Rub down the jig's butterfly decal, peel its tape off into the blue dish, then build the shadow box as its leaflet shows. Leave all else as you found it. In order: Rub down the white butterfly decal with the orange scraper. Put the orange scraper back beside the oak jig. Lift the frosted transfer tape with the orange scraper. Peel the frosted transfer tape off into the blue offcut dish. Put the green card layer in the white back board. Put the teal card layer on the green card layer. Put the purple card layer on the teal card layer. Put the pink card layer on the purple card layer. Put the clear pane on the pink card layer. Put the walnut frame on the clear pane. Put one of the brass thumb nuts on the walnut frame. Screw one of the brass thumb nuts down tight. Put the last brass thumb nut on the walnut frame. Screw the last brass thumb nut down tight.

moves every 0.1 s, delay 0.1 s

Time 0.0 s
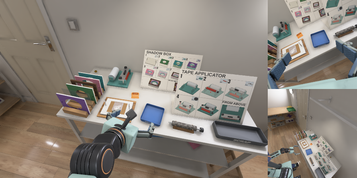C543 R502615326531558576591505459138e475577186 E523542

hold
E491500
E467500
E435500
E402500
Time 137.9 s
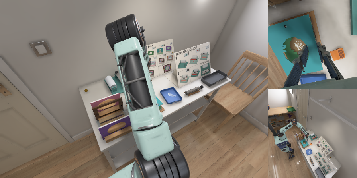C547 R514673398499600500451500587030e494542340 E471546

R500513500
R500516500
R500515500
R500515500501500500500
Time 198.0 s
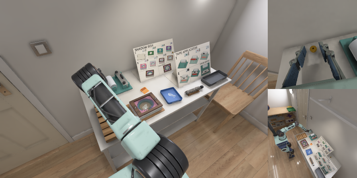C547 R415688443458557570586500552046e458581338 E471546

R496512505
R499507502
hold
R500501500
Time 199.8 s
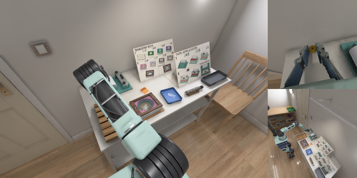C547 R415680444456559568584501554024e462574340 E471546

R537463476495488503500
R540471471496488503500
R542477469497488503500
R543482468498489503500
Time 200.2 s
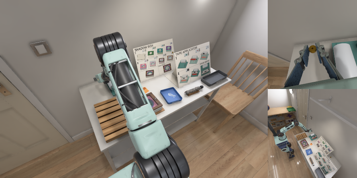C547 R430664433443561556574507567024e483552343 E471546

R545485466498489503500
R545488465499490503500
R545490465500491502500
R545493466500492501500
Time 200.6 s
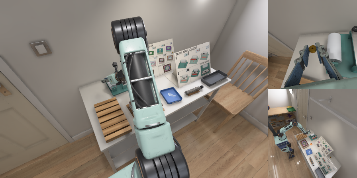C547 R449657418433559545562511577024e498541341 E471546

R545495465500492501500e529489496
R546497464501493501500
R546499463502494500500
R544503464502494499500
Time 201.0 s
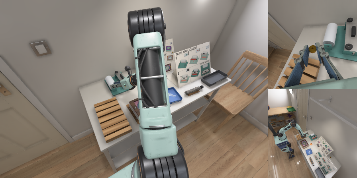C547 R468654403428558539554510584024e509536338 E471546

R545506464502495499500
R544511466503496499500
R541516467504497498500
R529516477
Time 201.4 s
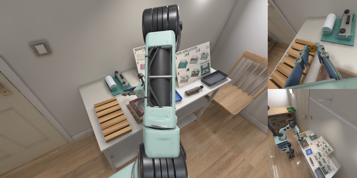C547 R487657387426557536548506588024e519535338 E471546

R518514487501499499500
R512513492501499499500
R510512493502499499500
R510513492e496515512
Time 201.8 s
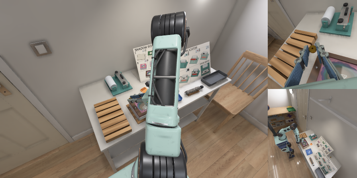C547 R497663380426557536546503589024e526540342 E471546

R509514490e459529522
R506509494501500499500e448530521
R502502500e471515509
hold
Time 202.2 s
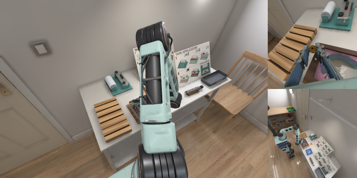C547 R501668376427557537545501589024e514550349 E471546

hold
R500500499
R504503496e492509504
R509505493e480523510
